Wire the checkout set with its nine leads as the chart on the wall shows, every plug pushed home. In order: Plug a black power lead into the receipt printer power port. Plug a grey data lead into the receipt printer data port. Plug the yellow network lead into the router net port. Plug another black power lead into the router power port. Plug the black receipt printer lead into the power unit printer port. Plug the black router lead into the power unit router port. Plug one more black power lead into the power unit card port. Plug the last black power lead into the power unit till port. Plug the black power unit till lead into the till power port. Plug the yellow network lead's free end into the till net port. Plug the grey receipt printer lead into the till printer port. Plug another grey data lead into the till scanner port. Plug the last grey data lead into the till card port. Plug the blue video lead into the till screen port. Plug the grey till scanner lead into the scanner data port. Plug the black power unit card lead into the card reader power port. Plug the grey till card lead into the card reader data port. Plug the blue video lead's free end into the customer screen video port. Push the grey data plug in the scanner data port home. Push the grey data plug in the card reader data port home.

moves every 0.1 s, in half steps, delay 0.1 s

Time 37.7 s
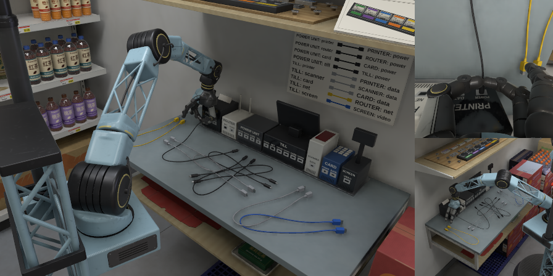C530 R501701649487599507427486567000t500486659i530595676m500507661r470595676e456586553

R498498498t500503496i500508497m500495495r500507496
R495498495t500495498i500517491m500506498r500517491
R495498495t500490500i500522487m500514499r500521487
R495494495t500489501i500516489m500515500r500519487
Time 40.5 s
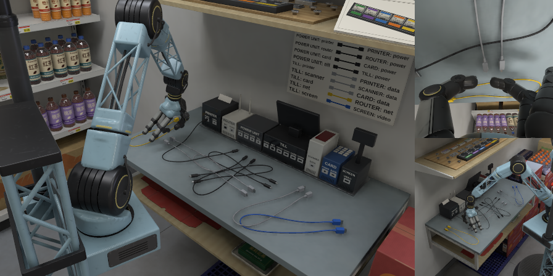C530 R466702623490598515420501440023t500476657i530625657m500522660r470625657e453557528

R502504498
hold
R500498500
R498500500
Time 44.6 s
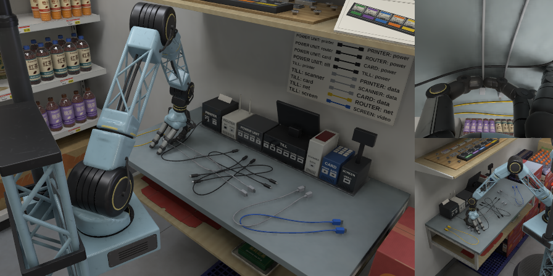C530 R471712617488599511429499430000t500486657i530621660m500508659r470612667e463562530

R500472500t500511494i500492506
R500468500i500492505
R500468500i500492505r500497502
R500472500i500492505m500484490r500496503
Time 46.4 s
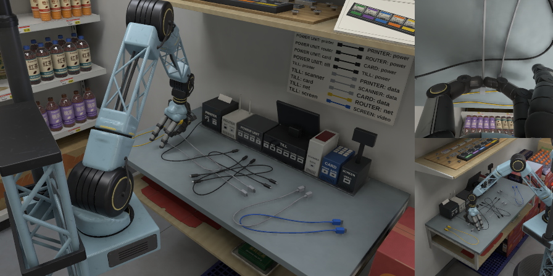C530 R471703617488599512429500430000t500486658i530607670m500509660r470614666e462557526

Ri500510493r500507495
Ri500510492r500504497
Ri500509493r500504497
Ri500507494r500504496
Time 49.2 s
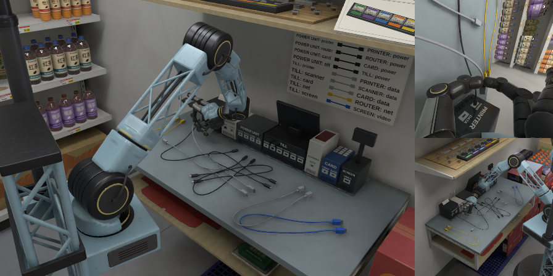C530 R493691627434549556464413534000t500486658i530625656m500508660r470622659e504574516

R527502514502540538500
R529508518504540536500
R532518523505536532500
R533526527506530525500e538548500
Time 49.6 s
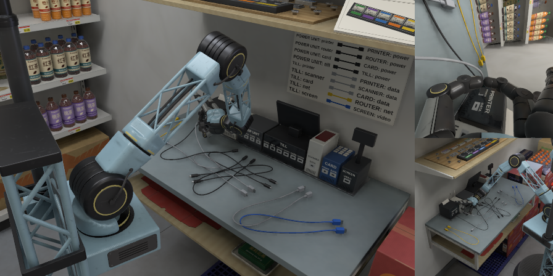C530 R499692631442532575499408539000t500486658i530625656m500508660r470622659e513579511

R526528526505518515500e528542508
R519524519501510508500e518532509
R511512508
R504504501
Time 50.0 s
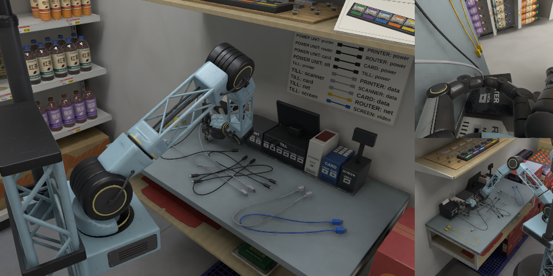C530 R505697636448524582514408536000t500486658i530625656m500508660r470622659e520589512

hold
R498502500
hold
hold
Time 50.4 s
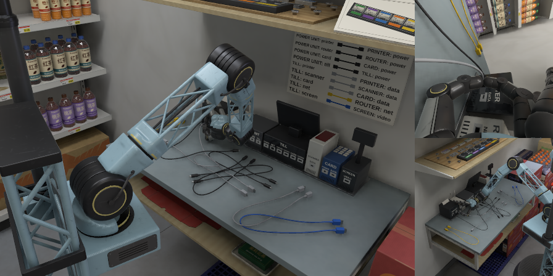C530 R505697636448524582513408536000t500486658i530625656m500508660r470622659e520589512

R502500502500502500500
R505502505500504498500
R508502509500506498500
R510502513500508498500
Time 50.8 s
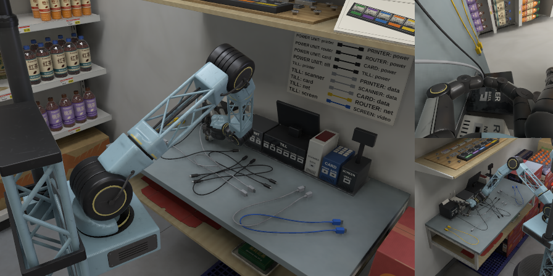C530 R505697637450525583513408536000t500486658i530625656m500508660r470622659e520589512

R510502513500506498500
R508500511500506498500
R506500509
R503502506
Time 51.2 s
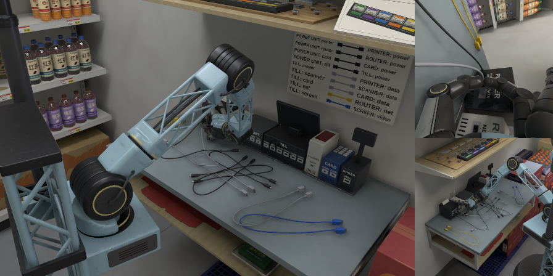C530 R507698640454526585514408535000t500486658i530625656m500508660r470622659e520589513

R503502506
hold
R503500504
hold
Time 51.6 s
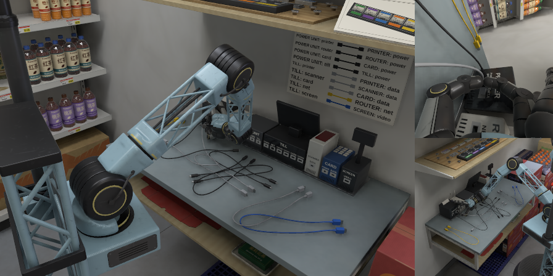C530 R508698641454526585514408535000t500486658i530625656m500508660r470622659e520589513

hold
hold
R504500501
R507500503501510506500
R511498504504518510500
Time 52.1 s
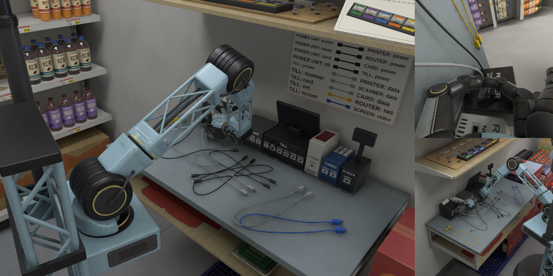C530 R508698641454526585514408535000t500486658i530625656m500508660r470622659e520590513

R509498507501524504500
R509500507497526496500i500499501
R509500505495528493500
R511502502495524493500
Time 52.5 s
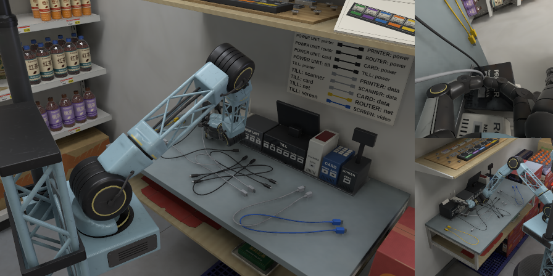C530 R508697642467524591522408532000t500486658i530625656m500508660r470622659e520588512

R516502501497510494500
R522502500500494500500
R524502498503482506500t500505497
R524504498506478509500
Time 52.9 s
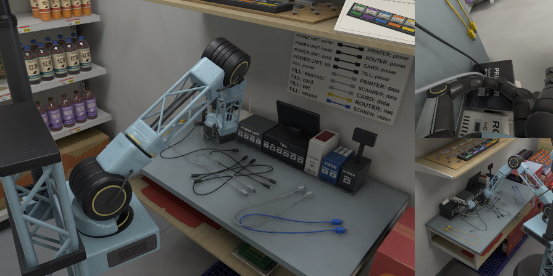C530 R508697642475527593522408533000t500486658i530624657m500508660r470622659e518585512

hold
R515504504500502498500
R511504506497512494500
R509504507497514494500
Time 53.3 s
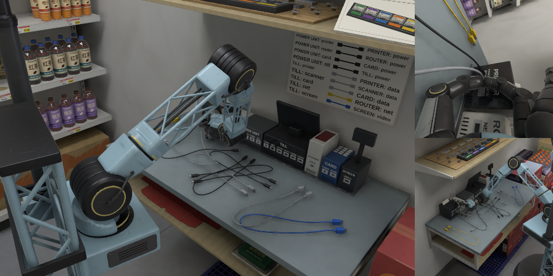C530 R509697641466524591522408533000t500486658i530624657m500508660r470622659e521589511

R513504504500502498500
R517504503503490504500
R517504503503488504500
hold
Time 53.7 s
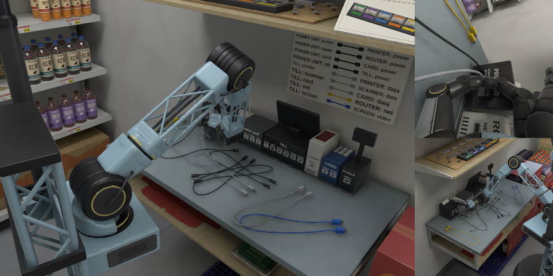C530 R508697642466524591522408533000t500486657i530624657m500507660r470622659e521589511

hold
hold
R515504504499498494500
R517506505496494486500
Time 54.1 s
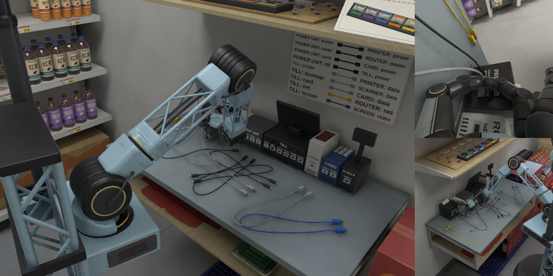C530 R508697642464524590522408533000t500485657i530624657m500507660r470622659e522589511

R517506505495490481500
R517506505495488479500
R519506503495488479500
R521506503494490477500
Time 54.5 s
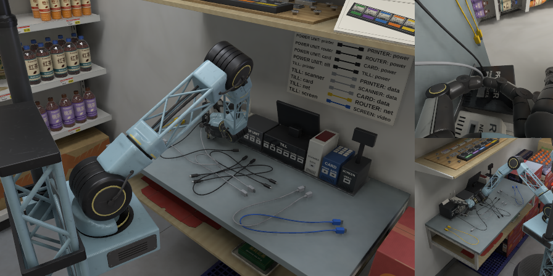C530 R508698642461531587509407537000t500485657i530624657m500507659r470622659e519587512

R521506503494490477500
R521504503494488477500
R521504503494488477500
R521504503492488477500
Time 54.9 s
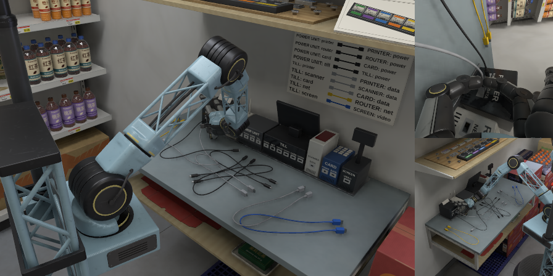C530 R508699641459540582491409540000t500485657i530624657m500507659r470622659e514583514

R521504505492488477500
R519502505494488477500
R519500505494488477500
R519500503494488477500
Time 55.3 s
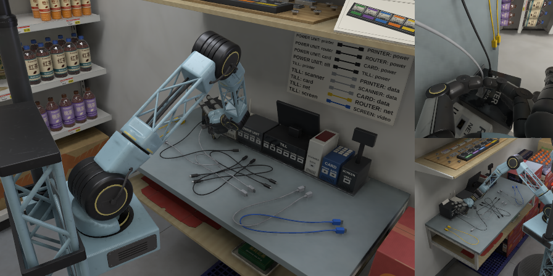C530 R508700641459550576474413542000t500485658i530624657m500507659r470622659e510580516

R519502505494488475500
R517500505494488475500
R517498505497490482500
R515496508501496494500
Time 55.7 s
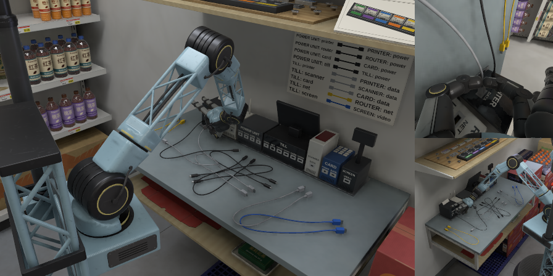C530 R508702640461559570457421543000t500485658i530624657m500507659r470622659e504577519

R515498508507498503500
R515496506514500510500
R515496506516500514500
R515496506514500514500
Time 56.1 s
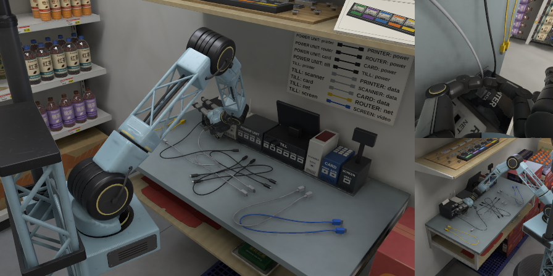C530 R509702640458554573458417537000t500485658i530624657m500507659r470622659e510580516

R513498508512498510500
hold
R509498507502500500500
R509496505497500494500
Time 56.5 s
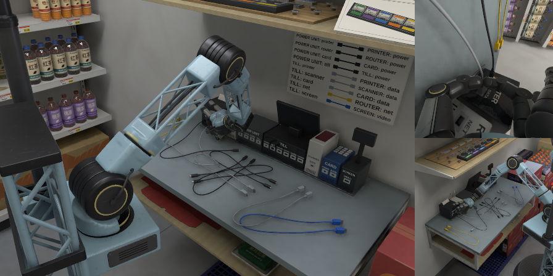C530 R509701640454547576464413532000t500485658i530624657m500507659r470622659e514584515

hold
R509498505497500496500
hold
hold
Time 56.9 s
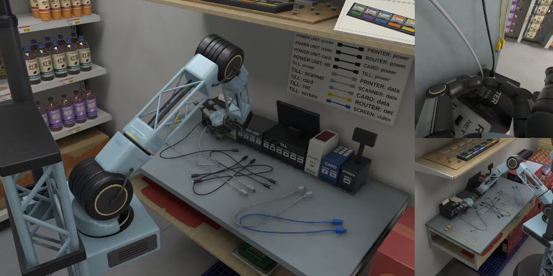C530 R509701640455549575462414534000t500485658i530624657m500507659r470622659e512582516

R504498501495500495500t500501500m500506501
R502496500489502492500t500498500m500511501
R498496498481504485500t500493500m500515501
R495496497474504480500t500488501m500515501
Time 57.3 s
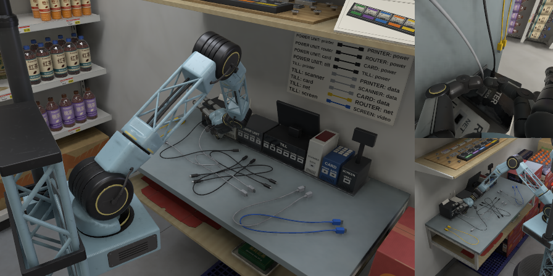C530 R510701640457553573459417537003t500485658i530624657m500511659r470622659e509580517

R493494497470504478500t500489499m500507500
R495490497470504478500t500495500m500502500
R497484494472504480500
R498478488475504482500t500501500
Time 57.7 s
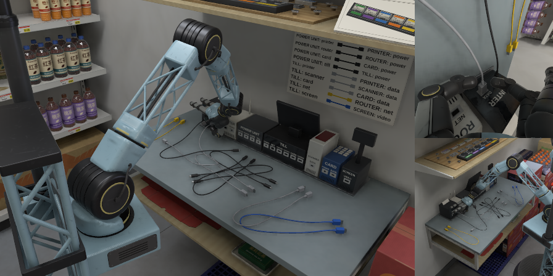C530 R509701639470574560449434555026t500474658i530624657m500523660r470622659e490569523

R501468480479504485500
R500458476482504487500t500501500
R489456492484502486500
R470466517481498485500
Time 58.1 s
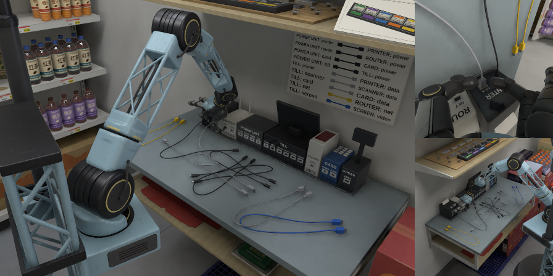C530 R509695635478583551445446564025t500475658i530624657m500523660r470622659e479563524

R451488548477496483500e423510549
R436504571472496480500e430530566
R432512580470496475500e431546574
R432510582469496471500e431556576
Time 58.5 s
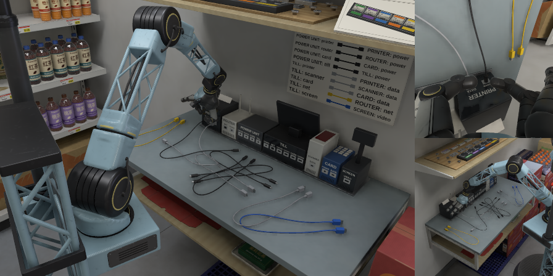C530 R501692643487592537439463570024t500475658i530624657m500523660r470622659e464564533

R430512582471500472500e435568577
R428520582475504474500e430578578
R435528575484504478500e429580572
R443530564491502483500e438572558
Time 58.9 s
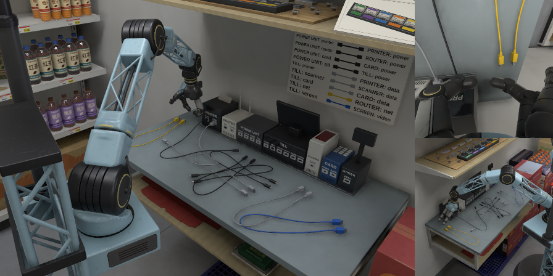C530 R485696662507599515434493575024t500475658i530624657m500523660r470622659e447582552

R466532538496502490500e464550538
R484532517499502494500e483530521
R497518505
R498506500
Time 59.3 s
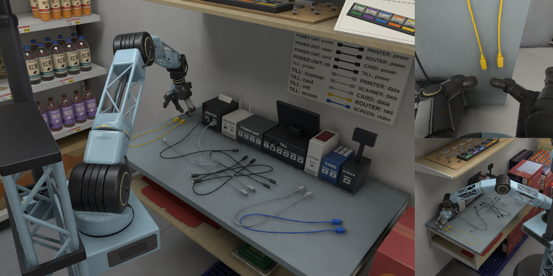C530 R479702669513598511435500576024t500475658i530624657m500523660r470622659e442590558

hold
hold
R492506489500498500500
R484512478
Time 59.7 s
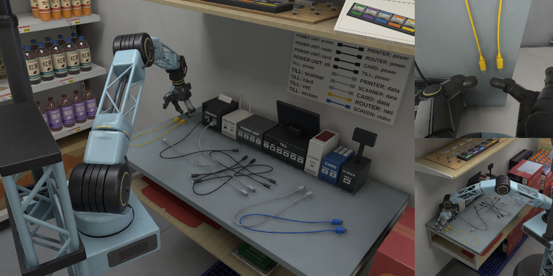C530 R479703669514598512435500576024t500475658i530624657m500523660r470622659e442590558

R477518469500496500500
R474526464500492500500
R479532471500486502500
R487534482500482502500
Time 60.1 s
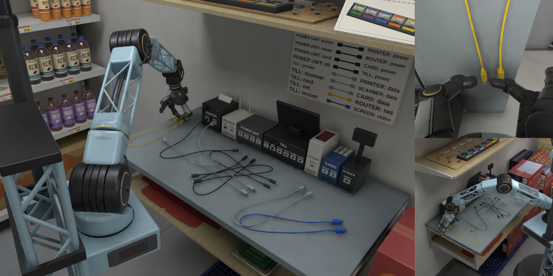C530 R474707663513598512432500574024t500475658i530624657m500523660r470622659e440586555

R497528494498484500500
R500516502500488500500
R501508504
hold
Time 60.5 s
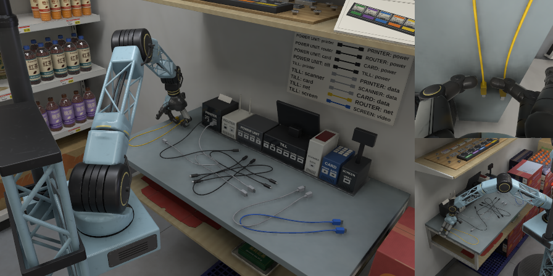C530 R473713661511598513424500565024t500475658i530624657m500523660r470622659e442586555

hold
R500500500498500500500
Rt500503500m500497500r500503498
Rt500505500m500495500
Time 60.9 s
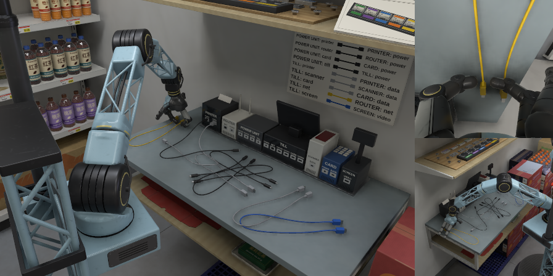C530 R473713661511599513424500565024t500475658i530624657m500522660r470622659e442586555

hold
Rt500504500m500495500
Rt500503500m500495500
Rt500503500m500495500
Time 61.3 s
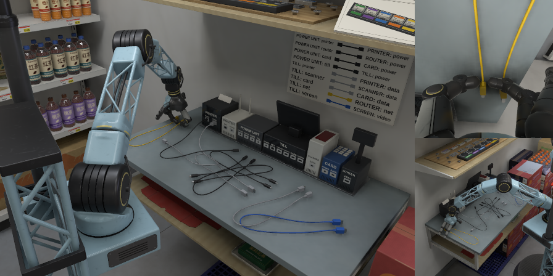C530 R473713661511599513424500565015t500480658i530624657m500518660r470624657e442586556

Rt500504500m500495500
Rt500504500m500495500
Rt500504500m500495500
Rt500504500m500495500
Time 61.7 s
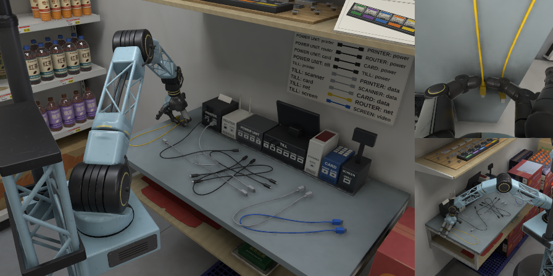C530 R473713661511599513424500565005t500483658i530624657m500512660r470625657e442586556

Rt500500499m500499500
Rt500504497i500498502m500493496r500497502
Rt500508495i500496504m500486492r500493506
Rt500512493i500493506m500482489r500493506
